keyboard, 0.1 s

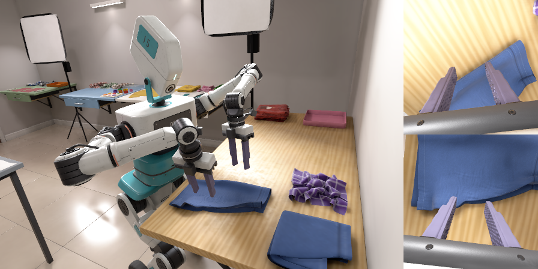R -33 500 714, 14 96 25, 88 -1 -47, 53. L 117 503 883, 5 99 -10, 62 -11 -78, 55. Base. Camera 1369, -3 38 92, 100 8 0

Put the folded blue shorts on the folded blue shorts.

R> d2 f2 w5 k1 L> a11 f2 s4 q3 j2
